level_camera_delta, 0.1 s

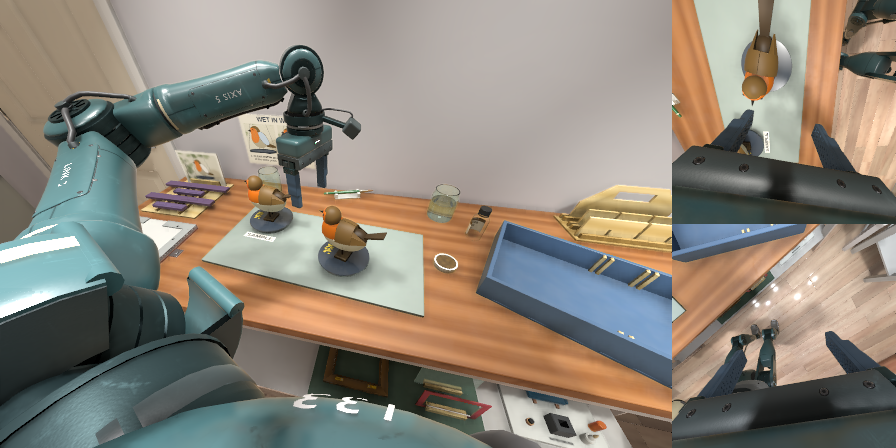R 454 171 -15, 0 100 0, 81 0 -59, 110. L -54 239 410, 0 100 0, -49 0 -87, 82. Base. Head 36 39. Camera 490, 0 62 78, 100 0 0

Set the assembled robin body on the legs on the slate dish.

done
